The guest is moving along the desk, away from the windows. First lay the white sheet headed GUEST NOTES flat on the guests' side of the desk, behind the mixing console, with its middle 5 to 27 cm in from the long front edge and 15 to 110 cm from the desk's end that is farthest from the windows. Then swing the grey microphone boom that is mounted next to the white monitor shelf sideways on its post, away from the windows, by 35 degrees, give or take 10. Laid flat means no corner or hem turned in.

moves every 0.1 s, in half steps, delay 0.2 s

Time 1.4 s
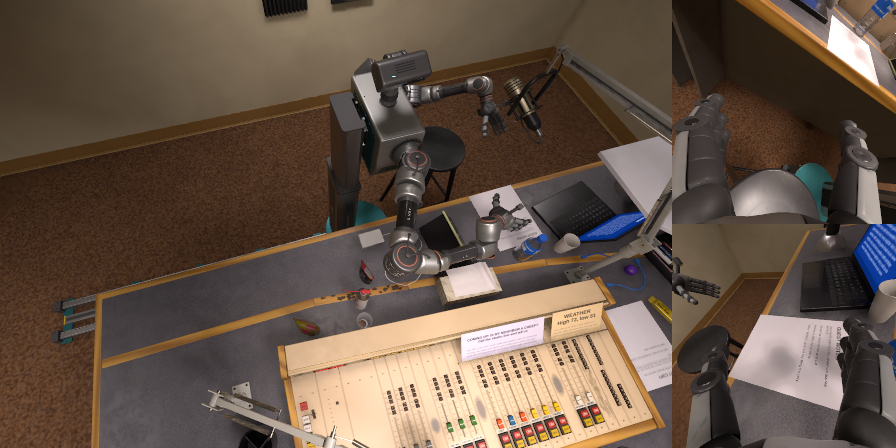C564 R674784402568546556558512420126t500425645i523574647m500574647r477574647e557754340 L698816530526554420421464451126t500576645i523426647m500426647r477426647e603814588

hold
R500496500 L500496500
R500486500e500486500 L500486500e500486500
R500472500e500470500 L500472500e500470500
R500460500e500460500 L500460500e500460500
R498450499e500456500 L500452500e502456501
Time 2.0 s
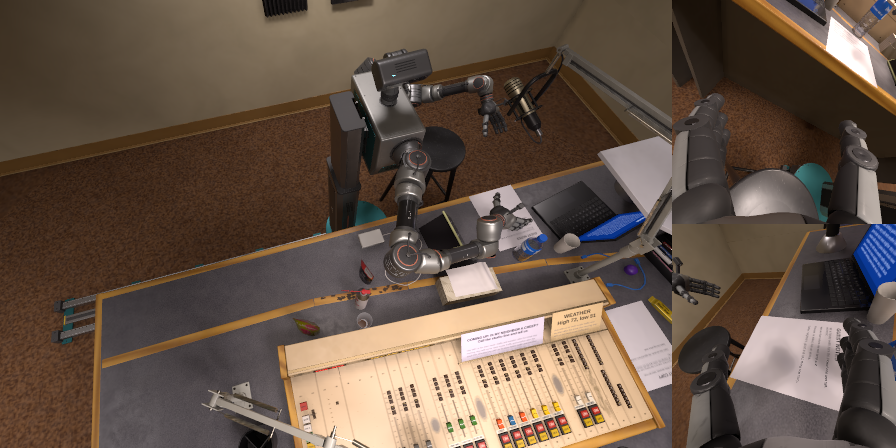C564 R674782402568546556558512420126t500425645i523574647m500574647r477574647e557753340 L698814530526553420421464451126t500576645i523426647m500426647r477426647e603813588

R500448500e500454500 L500448500e502454501
R500454500e500456500 L500454500e500456500
R500458500e500458500 L500456500e500458500
R500462500e500460500 L500462500e500460500
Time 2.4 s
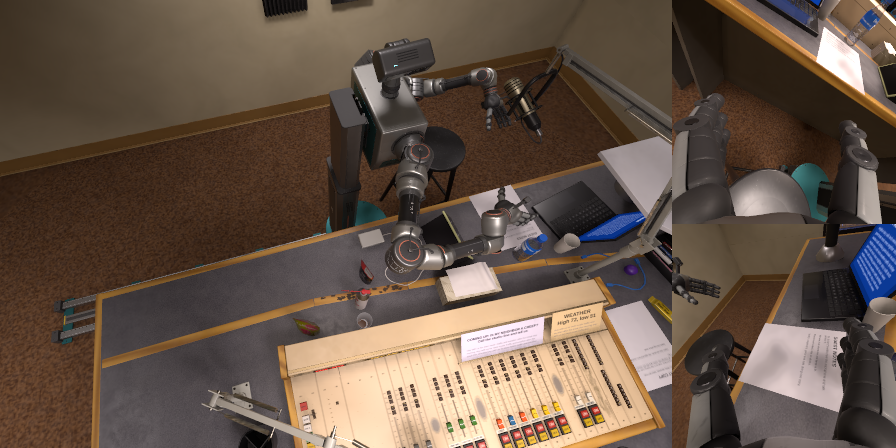C564 R674771402568546556558512420126t500425645i523574647m500574647r477574647e557744340 L698803530526553420421464450126t500576645i523426647m500426647r477426647e604803589

R500462500e500460500 L500462500e500460500
R500458500e500460500 L500460500e500460500
R500460500e500460500 L500460500e500460500
R500462500e500460500 L500462500e498460499
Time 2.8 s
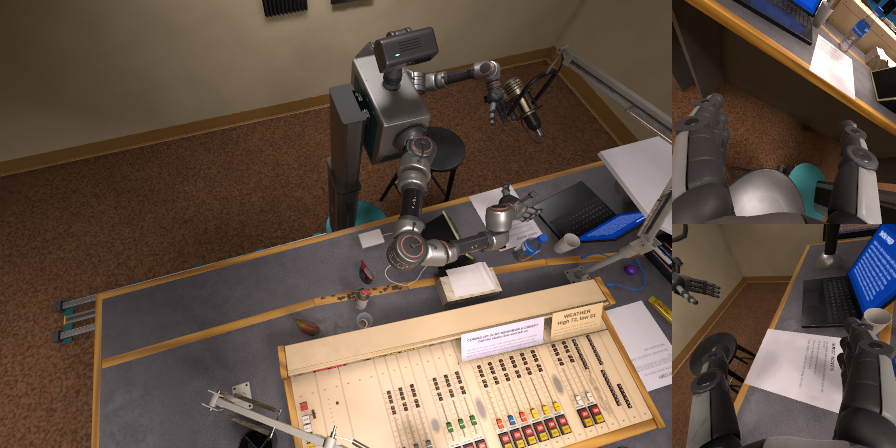C564 R674763402568546556558512420126t500425645i523574647m500574647r477574647e557735340 L698794530526554420421464451126t500576645i523426647m500426647r477426647e604794589

R500460500e500460500 L500460500e498458499
R500460500e500458500 L500460500e498458499
R500468500e500460500 L500468500e496462499
R500480500e500474500 L500482500e498474499
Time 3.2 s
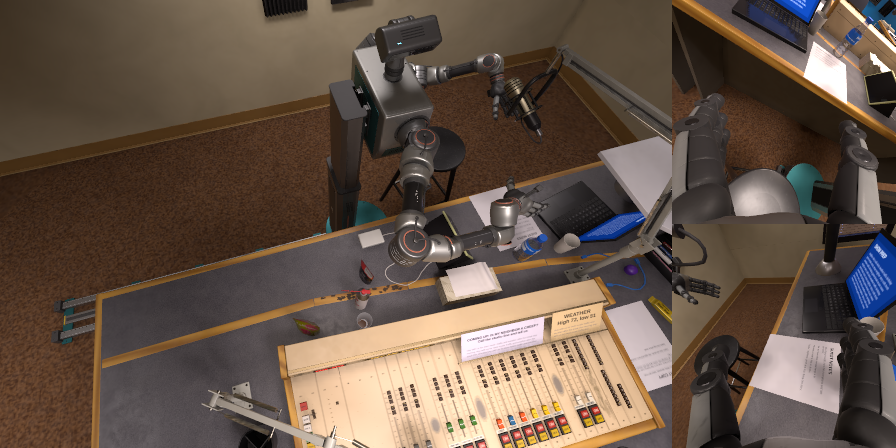C564 R674754402568546556558512420126t500425645i523574647m500574647r477574647e557726340 L698785530526553420421464451126t500576645i523426647m500426647r477426647e604785589

hold
hold
hold
R500500500
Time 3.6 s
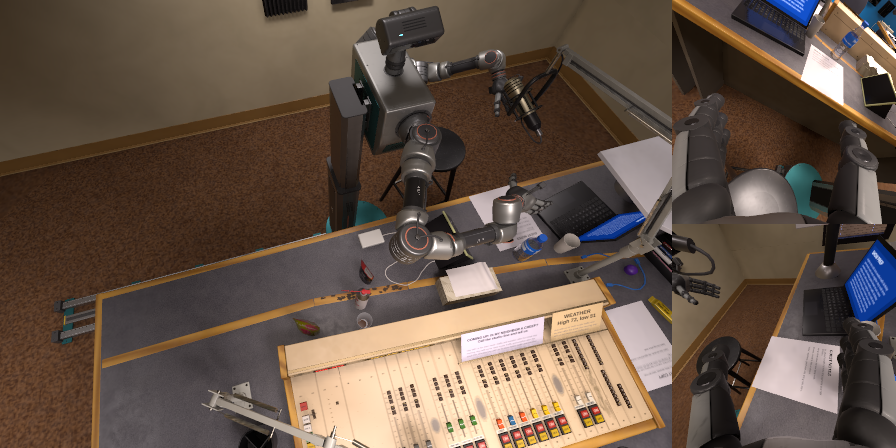C564 R674750402568546556558512420126t500425645i523574647m500574647r477574647e557720340 L698782530526554420421464451126t500576645i523426647m500426647r477426647e603779588

hold
B500500498
B498500488
B495500472
B493500456
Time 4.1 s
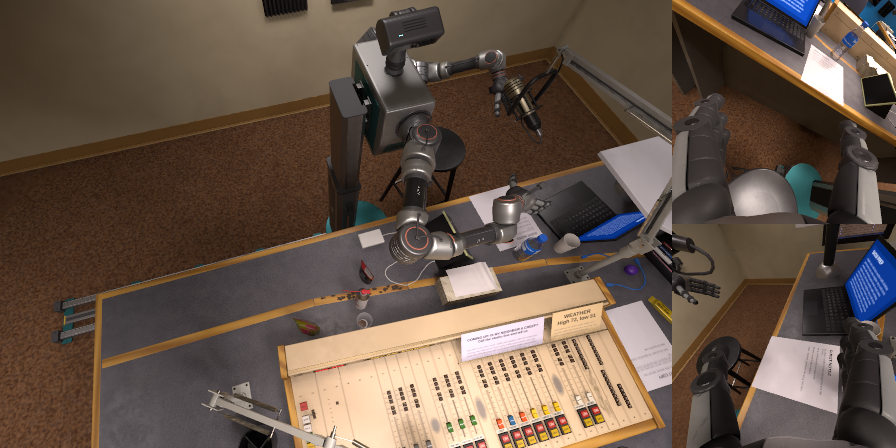C564 R674750402568546556558512420126t500425645i523574647m500574647r477574647e556720340 L698782529526553420421464451126t500576645i523426647m500426647r477426647e603780588

B491500444
B490499436
L498498499 B489498432
B489498432
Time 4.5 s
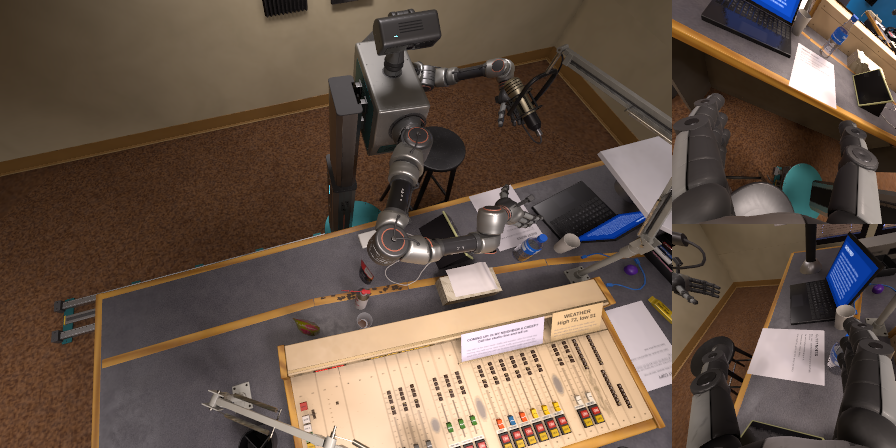C564 R660750386575546548548512413126t500425645i523574647m500574647r477574647e536720338 L700782509516553417416464461126t500576645i523426647m500426647r477426647e612780579

B490498436
B491498443
B493498455
B496498470
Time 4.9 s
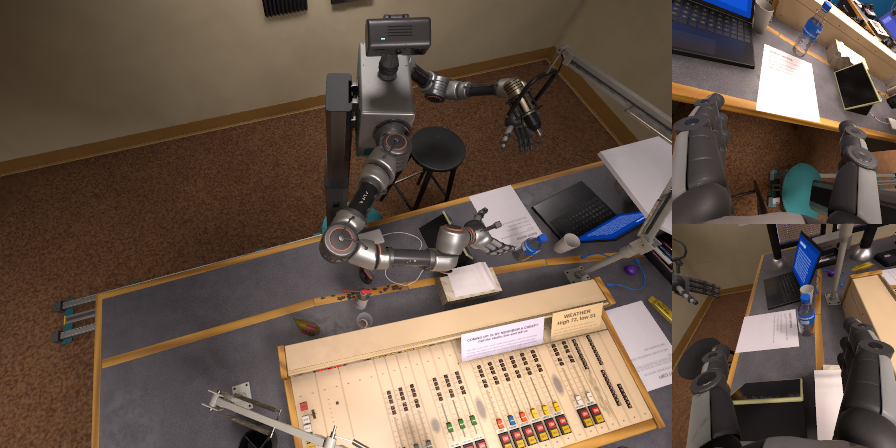C564 R632750362583546532529512405126t500425645i523574647m500574647r477574647e501720341 L696782475499554416409464479126t500576645i523426647m500426647r477426647e625779561

B499499486
hold
hold
hold
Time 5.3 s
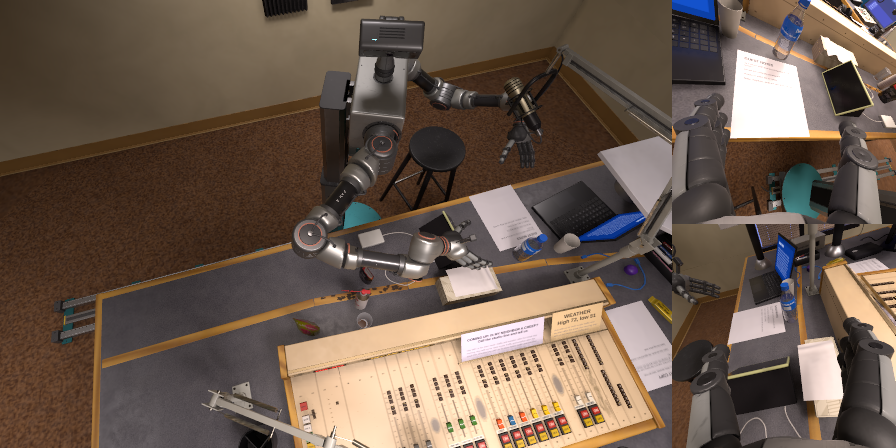C564 R617750352586546523520512403126t500425645i523574647m500574647r477574647e484720344 L691781458490554416407464488126t500576645i523426647m500426647r477426647e630779551

hold
hold
hold
hold
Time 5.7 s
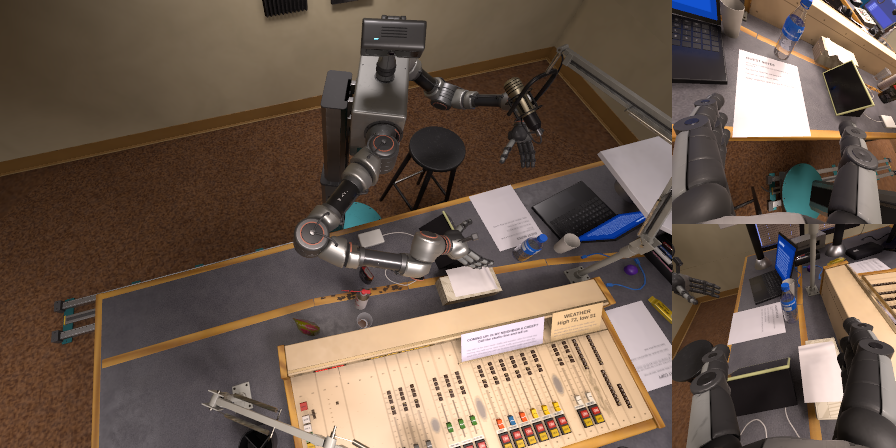C564 R618750353585546523520512403126t500425645i523574647m500574647r477574647e485720344 L692782459490553416408464487126t500576645i523426647m500426647r477426647e630780551

hold
hold
hold
Li500497499r500497499
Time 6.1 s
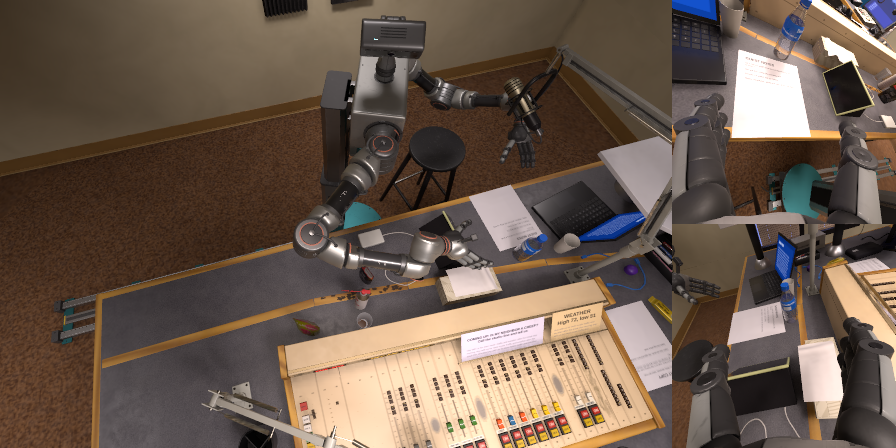C564 R618750353585546523520512403126t500425645i523574647m500574647r477574647e485720344 L692782459490554416408464487126t500576645i523426647m500426647r477426647e630780551

Li500488494r500488494
Li500482490r500482490
Li500481489r500481489
Li500486491r500486491
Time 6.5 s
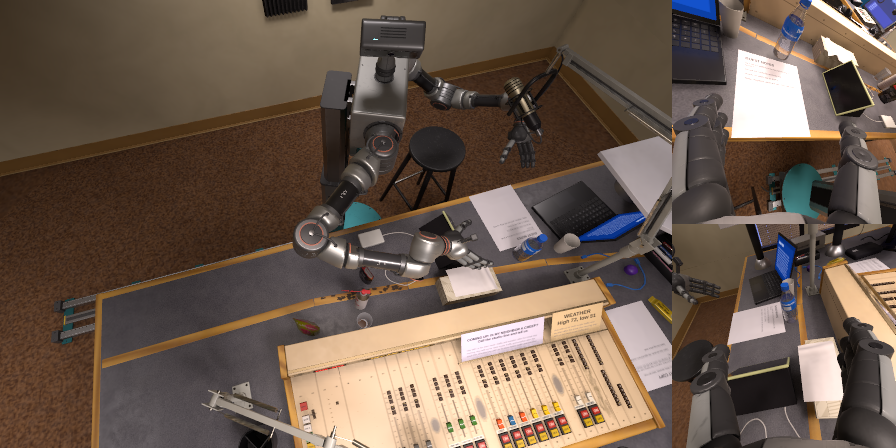C564 R617750352586546523520512403126t500425645i523574647m500574647r477574647e485720344 L692782458490554416408464487126t500576645i523422645m500426647r477422645e630780551

Li500490492r500490492
Li500492494r500492494
hold
Lt500498500m500502500
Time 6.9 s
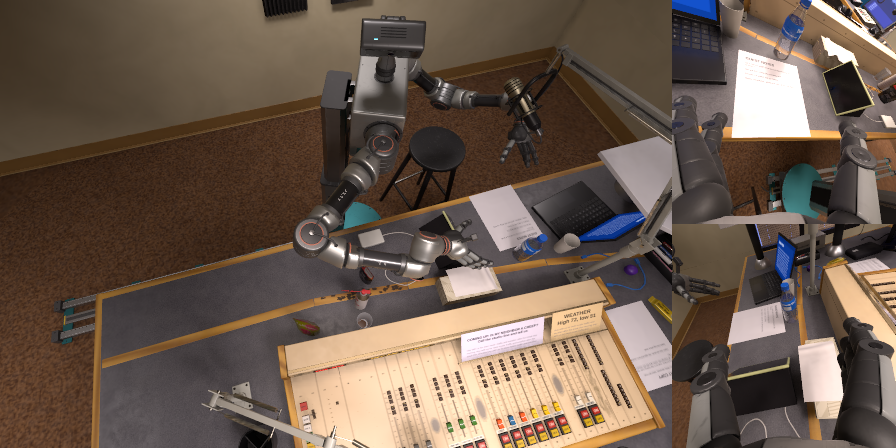C564 R618750353586546523520512403126t500425645i523574647m500574647r477574647e485720344 L692782459490553416408464487126t500576645i523403634m500426647r477403634e630780551

L499502491501494504500t500493500m500507500
L498506482501488511500t500488500m500512500
L495510471502482518500t500489500m500511500
L498514461503476522500t500491500m500511500
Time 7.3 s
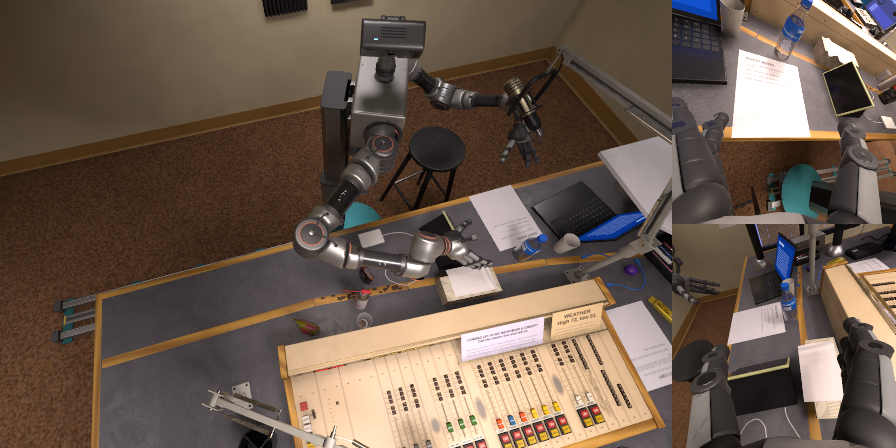C564 R618750353585546523520512403126t500425645i523574647m500574647r477574647e485720344 L692782458491554416408463486126t500573645i523398630m500429647r477398630e629780551

L497514459501472523500t500493500m500511500
L496514463500472525500t500494500m500511500
L496512463500472525500t500494499m500511499
L495512465501474523500t500493499m500511500
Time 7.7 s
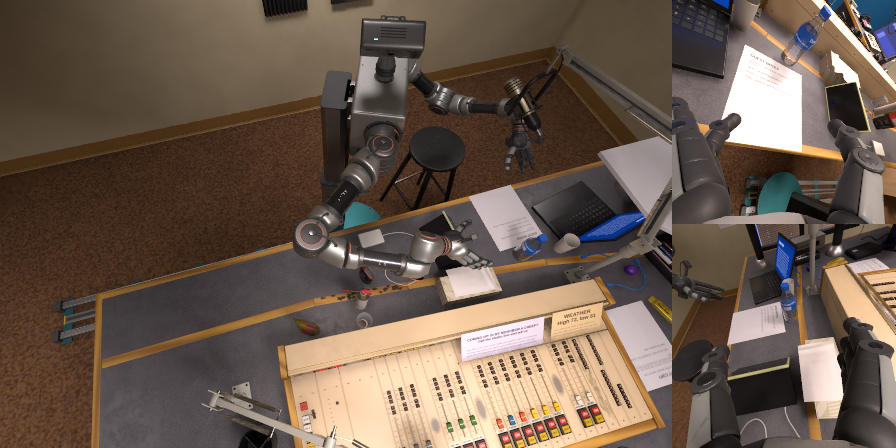C564 R618750352585546523520512403126t500425645i523574647m500574647r477574647e485720344 L691785450497554416419449471100t500561646i523398630m500444647r477398630e627783546

L494510466499474523500t500492499m500512500
L494508466498472525500t500492500m500512500
L494508466498472525500t500491500m500512500
L494510466496474524500t500491500m500506500
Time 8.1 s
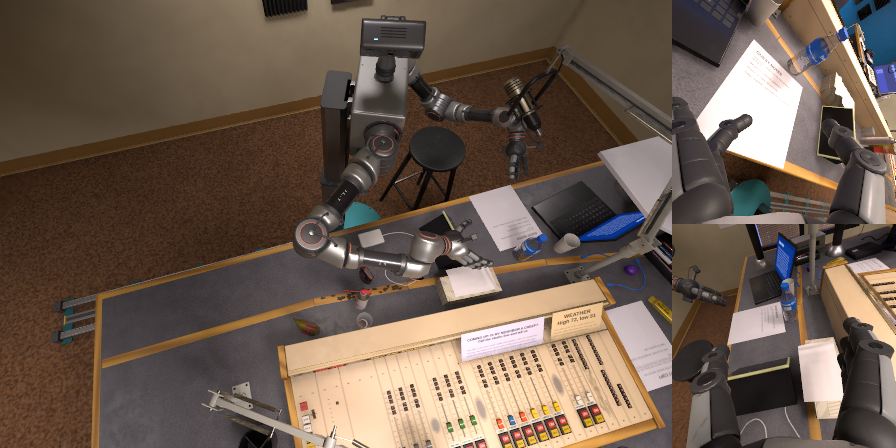C564 R618750353585546523520512403126t500425645i523574647m500574647r477574647e485720344 L691787443504554416437435456079t500554645i523398630m500457647r477398630e623786539

L494508468496474524500t500491500m500505500
L495508471496472524500t500491500m500504500
L495508471496472524500t500490500
L495508471496474524500m500501500
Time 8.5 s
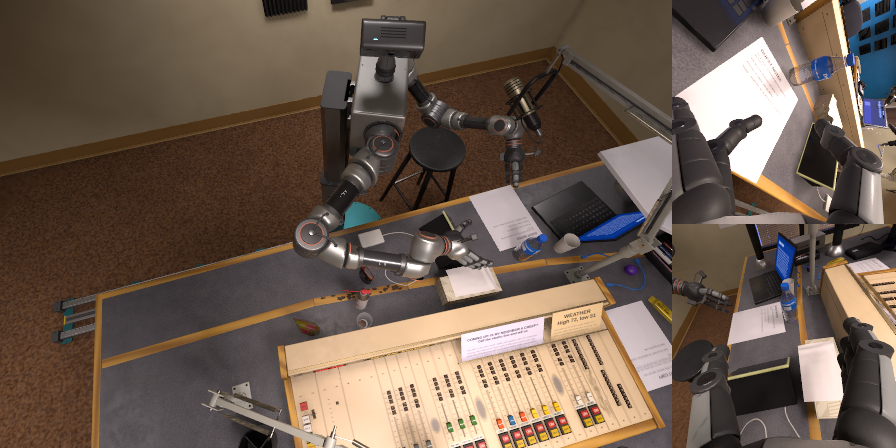C564 R618750353585546523520512403126t500425645i523574647m500574647r477574647e485720344 L689789436510553416461425447060t500545645i523398630m500467647r477398630e619789532

L497510472494474523500t500494499i500501500m500511498r500501500
L496508473494474523500t500499500i500499499m500501500r500499499
L496506475494474523500t500495500
L495504477494474523500t500496500
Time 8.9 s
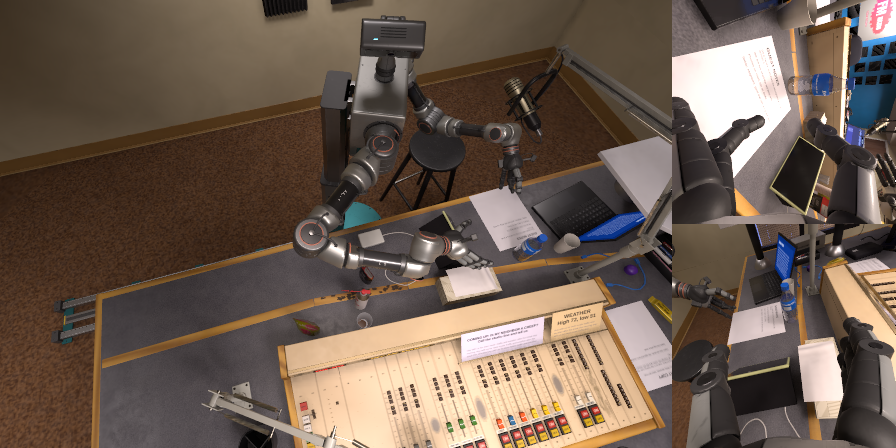C564 R618750353585546523520512403126t500425645i523574647m500574647r477574647e485720344 L689791429517553417487418445047t500536645i523399630m500471646r477399630e613791523

L496506482495478520500i500497497r500497497e482504477
L499506485497484514500e492502493
L501504492498490506500e499500497
Li500497497r500497497
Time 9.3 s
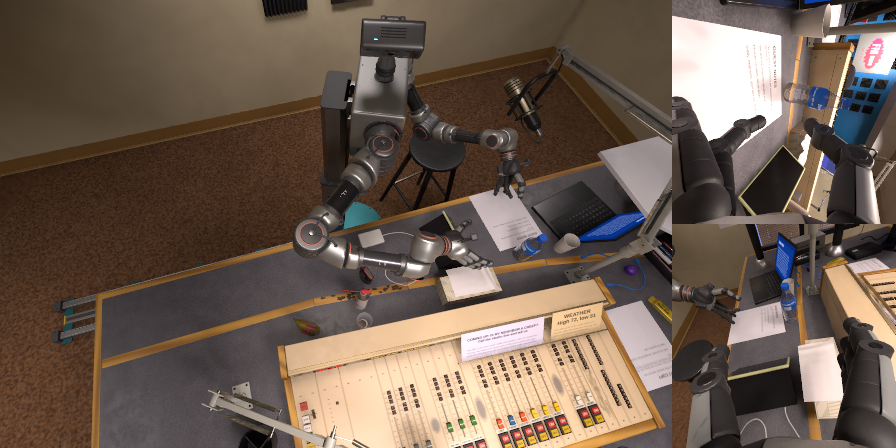C564 R617750352586546523520512403126t500425645i523574647m500574647r477574647e485720344 L688792424523553419511415448043t500532645i523399631m500471647r477399631e608792517

L500500500500500500500
hold
L500502500
L500518500
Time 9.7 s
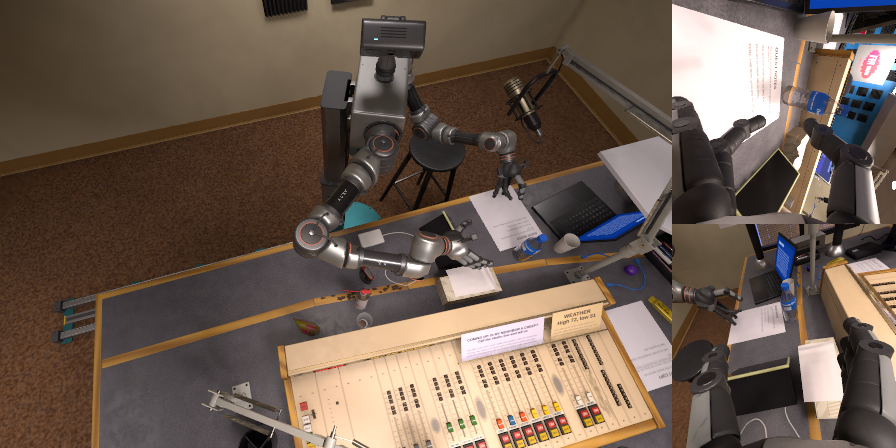C564 R618750353585546523520512403126t500425645i523574647m500574647r477574647e485720344 L688793423525553419516415449043t500532645i523400631m500471647r477400631e608792516

L501536503
L501536503
L500526500
L500516500
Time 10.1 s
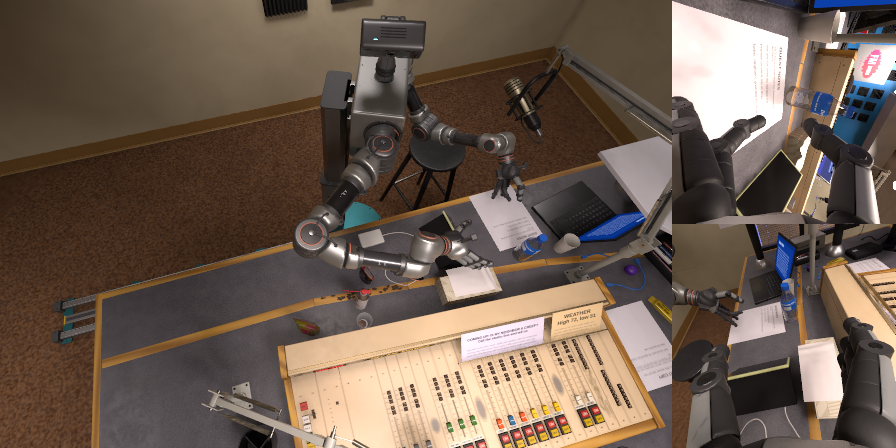C564 R618750353586546523520512403126t500425645i523574647m500574647r477574647e485720344 L688796423525553419516415449043t500532645i523400631m500471647r477400631e607792517

hold
Li500496496r500496496
Li500495495r500495495
hold
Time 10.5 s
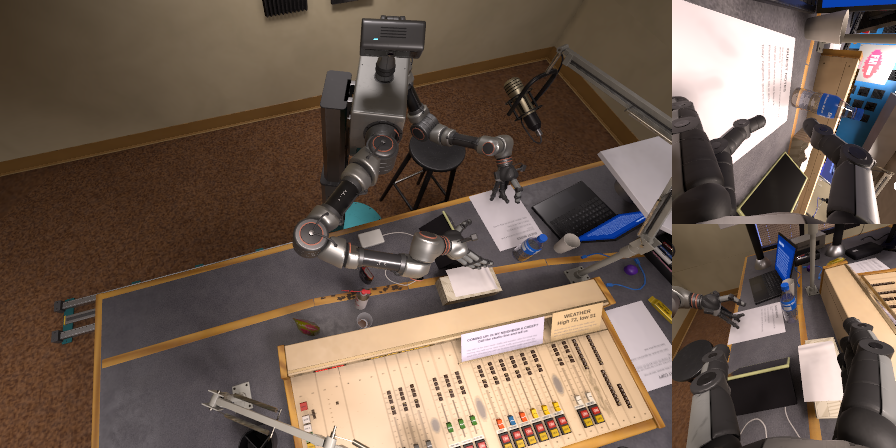C564 R617750353586546523520512403126t500425645i523574647m500574647r477574647e485720344 L688800424525553419516415449043t500531645i523400632m500471647r477400632e606793517

L500506500i500494494r500494494
L500510500i500493493r500493493
hold
Li500492492r500494494
Li500492491r500492491
Lr500492490
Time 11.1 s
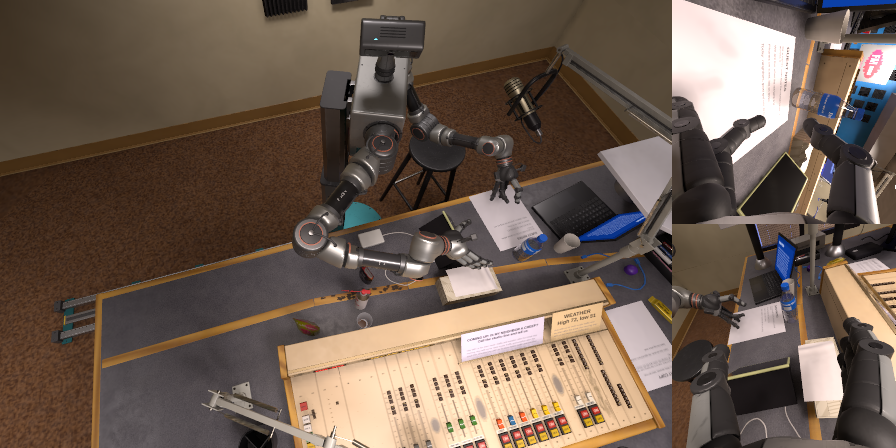C564 R617750353586546523520512403126t500425645i523574647m500574647r477574647e485720344 L688800424525554420516416449043t500531645i523400631m500471647r477400632e606793517

Li500492490r500491490
L499508508i500492490r500491489
L496506518i500492489r500491489
L492506531497502501500i500491489r500490488
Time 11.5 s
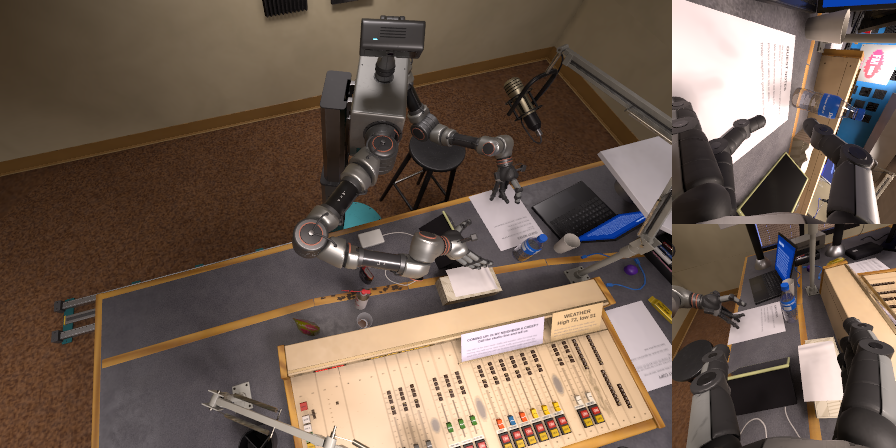C564 R617750353586546523520512403126t500425645i523574647m500574647r477574647e485720344 L688800424525554420516416448043t500531645i523398630m500471647r477399631e607793517

L488506540i500491489r500491488
L490506543498502499500i500491488r500491488
L491506539i500492489r500492488
L492492535492502497500i500493490r500492489e490516535
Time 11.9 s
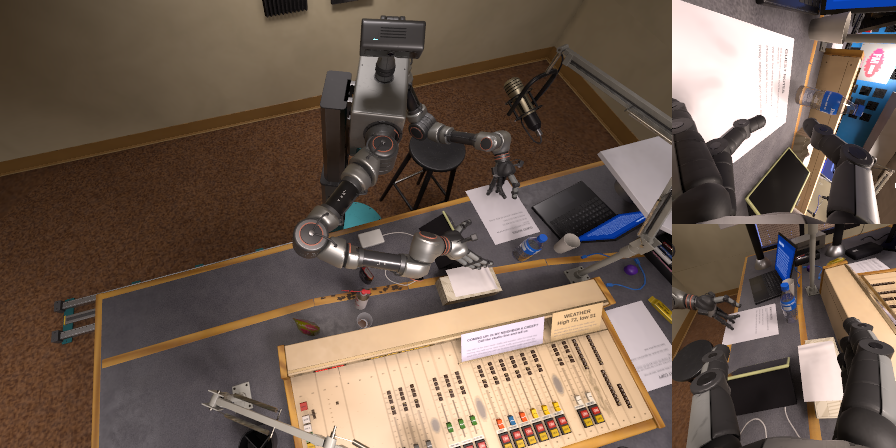C564 R617750353586546523520512403126t500425645i523574647m500574647r477574647e485720344 L686800430524554419516416448043t500531645i523394626m500471647r477394626e605795521

L492474531488502498500i500494491r500492489
L487474551489500496500i500501501r500501500
L477490575489500496500i500504505r500505505
L472516590488500498500i500505505r500505506
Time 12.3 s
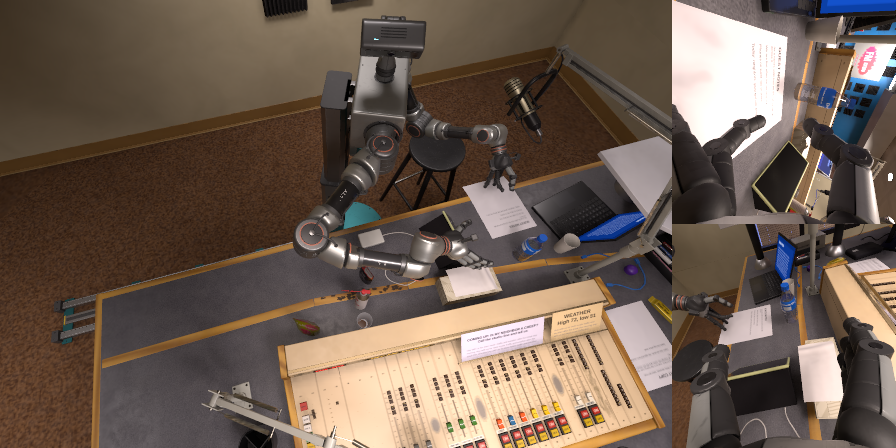C564 R618750353585546523520512403126t500425645i523574647m500574647r477574647e485720344 L684796438524550417514413452043t500531645i523390621m500471647r477389620e603799527

L473540592486502497500i500504504r500502502
L476560583487502496500i500503503r500501500
L481574569491500497500r500501501
L485578550494500498500r500501501
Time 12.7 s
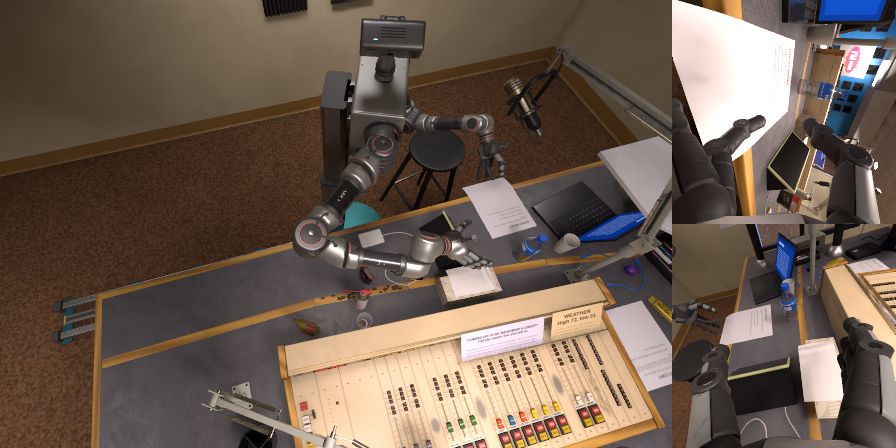C564 R617750353586546523520512403126t500425645i523574647m500574647r477574647e485720344 L678801457526541413512409461043t500531645i523396628m500471647r477396628e593806540

L491572533
L497548516
hold
L500504500
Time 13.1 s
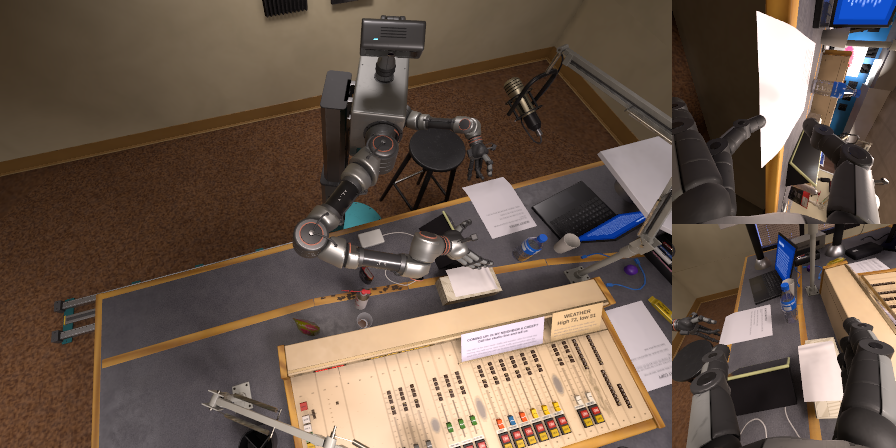C564 R617750353586546523520512403126t500425645i523574647m500574647r477574647e485720344 L676817467526538411510407464043t500531645i523397629m500471647r477397629e583809550

hold
L498502499
L496522507491500497500
L490548516477500494500t500499500m500502500
L496546501473498493500t500495500m500505500
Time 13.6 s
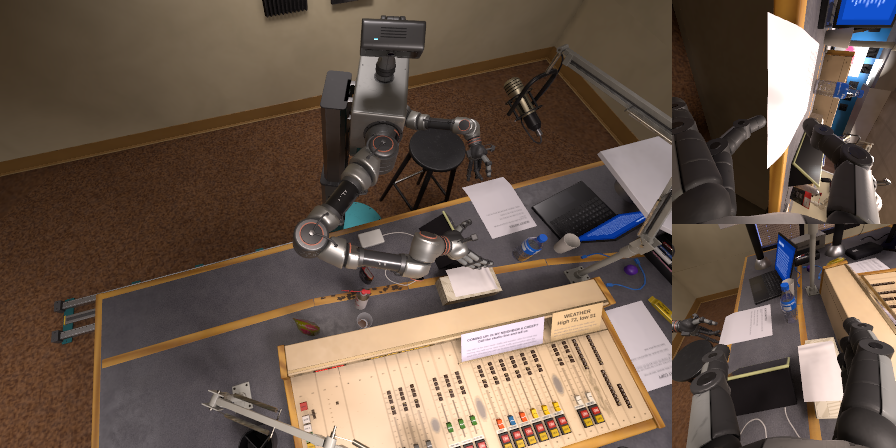C564 R618750353586546523520512403126t500425645i523574647m500574647r477574647e485720344 L676818467526538411511407464043t500531645i523397629m500471647r477397629e582809551

L508524471475498492500
L515502450481500494500t500495500m500505500
L517488444489500496500t500495500m500505500
L511488461t500495500m500505500
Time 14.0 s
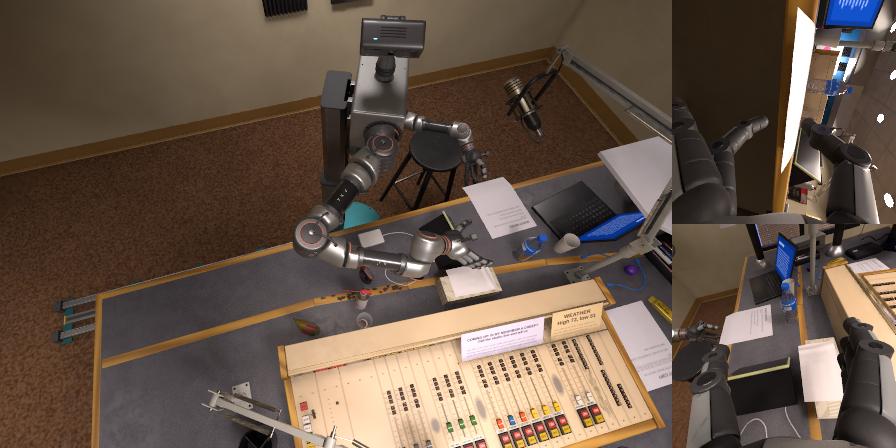C564 R617750353586546523520512403126t500425645i523574647m500574647r477574647e485720344 L675825466528520406506402481037t500529645i523397629m500475647r477397629e579810551

L504494487498500499500t500495500m500505500
L500498500t500495500m500505500
L499498502t500495500m500505500
L500498500t500495500m500505500
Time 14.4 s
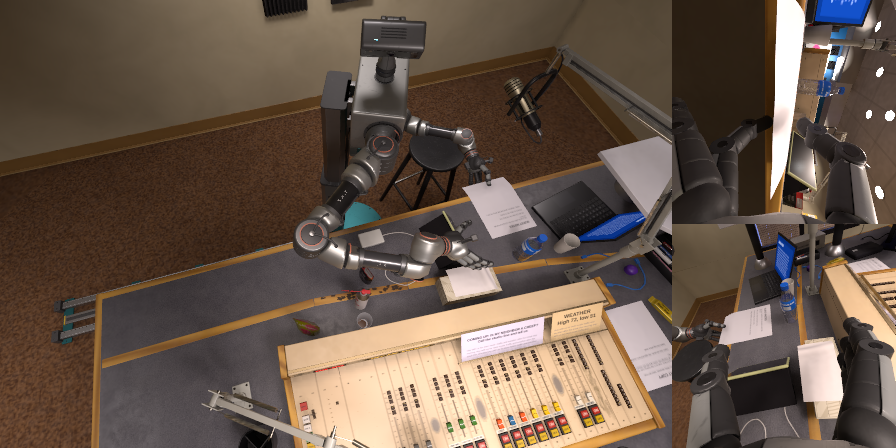C564 R618750352585546523520512403126t500425645i523574647m500574647r477574647e485720344 L678823457529514405504401486026t500523645i523397629m500480647r477397629e582809545

Lt500496500m500505500
L500498500t500495500m500505500
Lt500496500m500505500
Lt500496500m500505500
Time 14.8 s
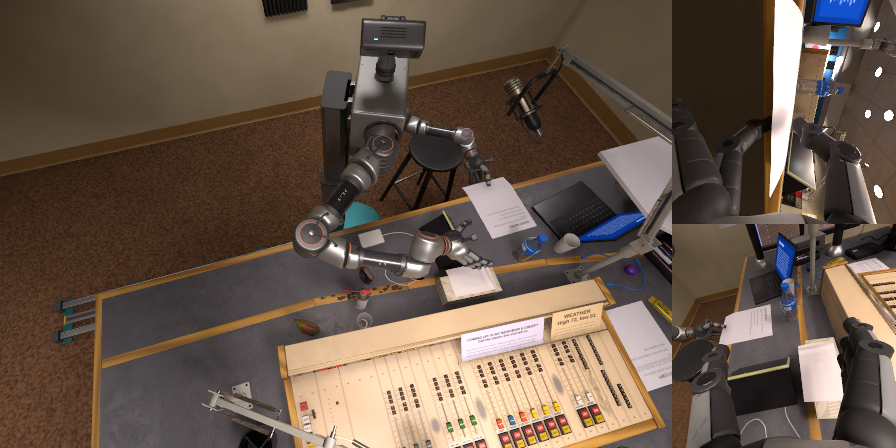C564 R618750352585546523520512403126t500425645i523574647m500574647r477574647e485720344 L678823458529514405504401487015t500518645i523397629m500486647r477397629e582809545

L500498500t500496500m500505500
L499488502502500501500t500496500m500505500
L498476506506500502500t500496500m500505500
L496456513509500503500t500496500m500506500
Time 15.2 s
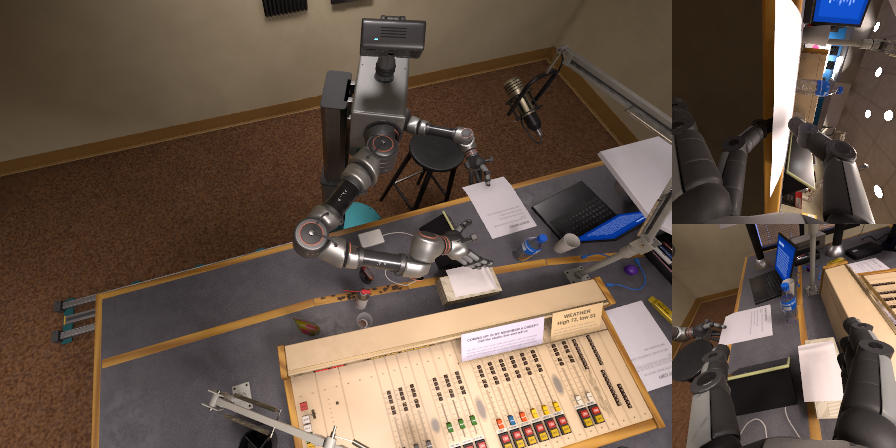C564 R618750353586546523520512403126t500425645i523574647m500574647r477574647e485720344 L678823458529514405504401487005t500514645i523397629m500491647r477397629e582809545

L493434521513500504500t500496500m500506500
L491422527515500505500t500495500
L488420528513500504500t500494499
L485414531509500503500t500495498m500509496r500501501
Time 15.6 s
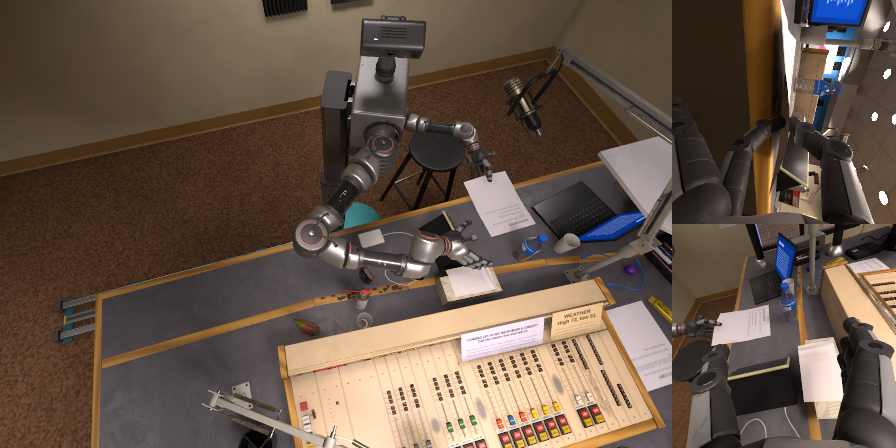C564 R618750353586546523520512403126t500425645i523574647m500574647r477574647e485720344 L677813460528521406506402480000t500511646i523397629m500495648r477397629e582809548

L481408536t500491496i500502502m500515493r500504504
L481406538502502501500t500488494i500506505m500519490r500506505
L480404540i500508506r500506505
L480404540502502501500t500488495i500507506r500506505
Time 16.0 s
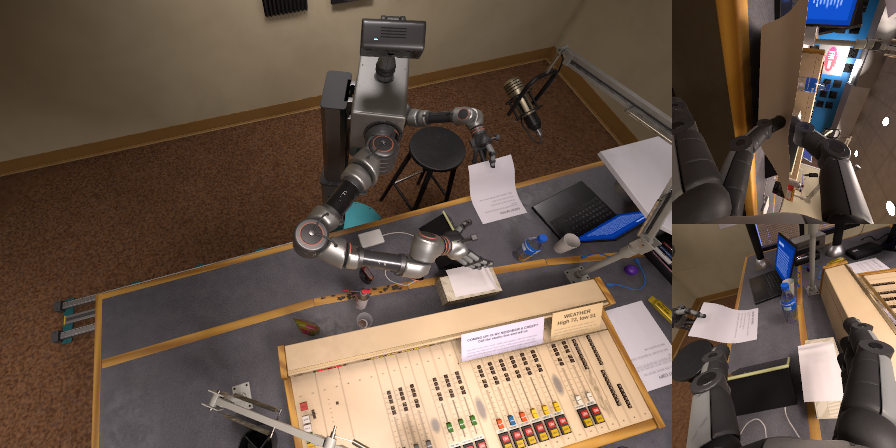C564 R618750352586546523520512403126t500425645i523574647m500574647r477574647e485720344 L674795468528529408509404472000t500511646i523398630m500495649r477398630e583809552

L479408537i500506505r500506505
L483424530i500507505r500507505
L488444523500502500500
L494468513
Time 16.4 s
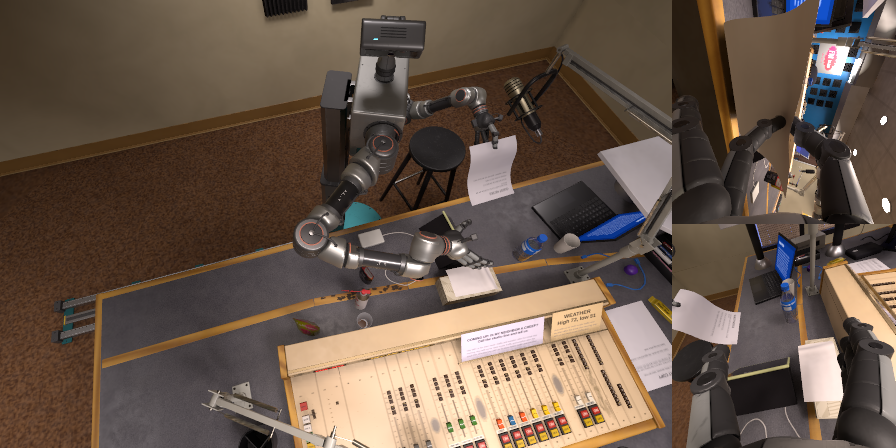C564 R618750353586546523520512403126t500425645i523574647m500574647r477574647e485720344 L669774476527531409509405471000t500511646i523406636m500495649r477405636e589807556

Li500504502r500504502
Li500504502r500504503
Li500504502r500505503
Li500505502
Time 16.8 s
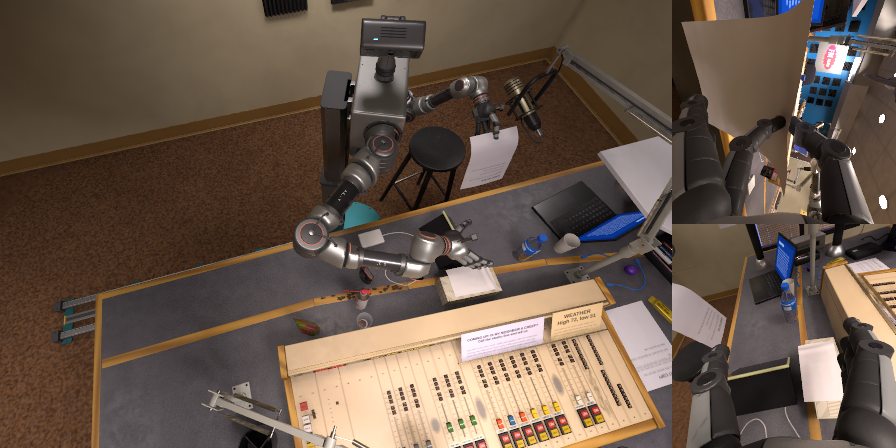C564 R618750353586546523520512403126t500425645i523574647m500574647r477574647e485720344 L667766480527531409509405470000t500511646i523412641m500495649r477412640e593805558

Li500505502r500500499
Li500505502r500500499
Li500504502r500502501
Lr500505503
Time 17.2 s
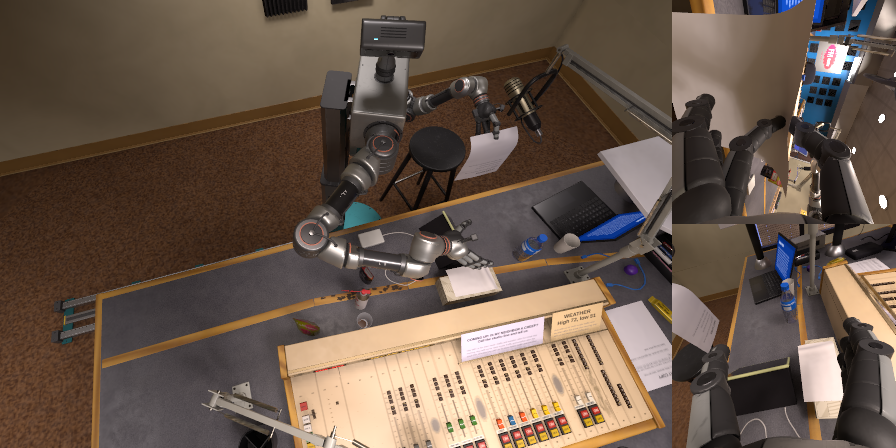C564 R618750353586546523520512403126t500425645i523574647m500574647r477574647e485720344 L667767479527531409509405470000t500511646i523419643m500495649r477416643e593805558

Lr500506503
Lr500503501
hold
Lr500501500
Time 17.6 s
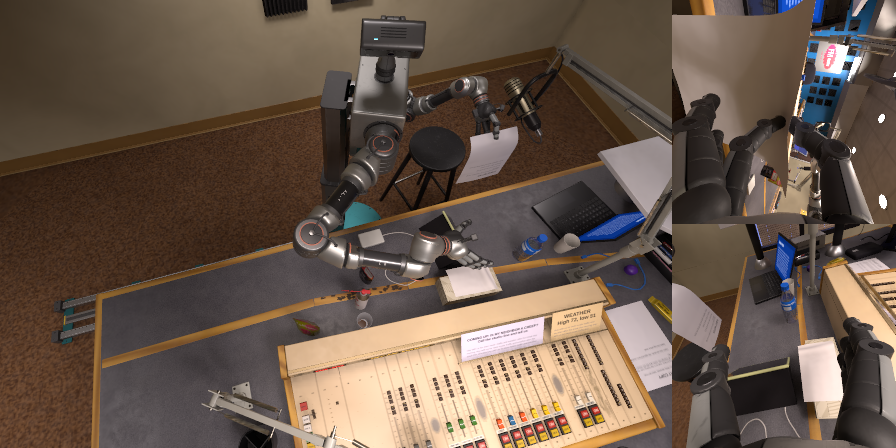C564 R618750353585546523520512403126t500425645i523574647m500574647r477574647e485720344 L667767479527531409509405470000t500511646i523422645m500495649r477420644e593805558

hold
hold
hold
hold
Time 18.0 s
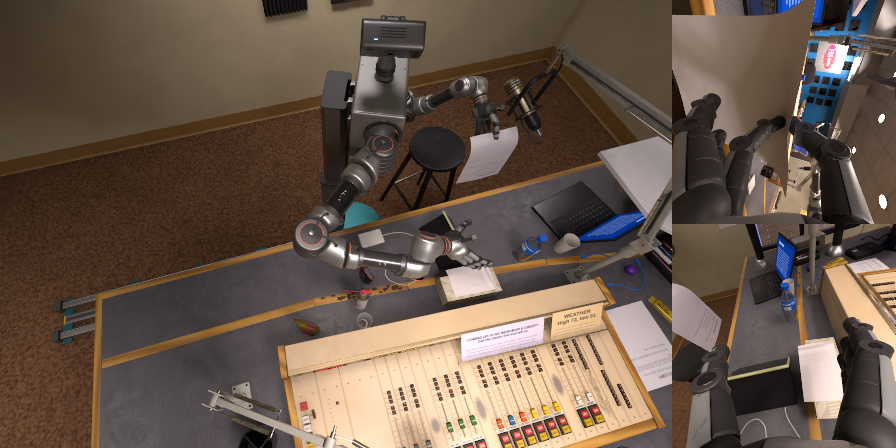C564 R618750353586546523520512403126t500425645i523574647m500574647r477574647e485720344 L667767479527531409509405470000t500511646i523423645m500495649r477422645e593805558

hold
hold
B499499500
B496498500
B492497500
